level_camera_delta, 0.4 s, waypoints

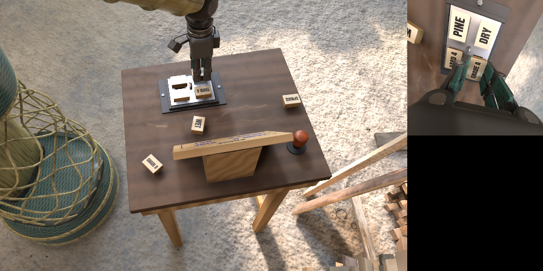R -16 690 605, 0 100 -1, -16 1 99, 31. Base. Camera 753, -1 87 49, 100 1 0

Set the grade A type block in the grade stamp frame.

R500507501501499500490 B500500500
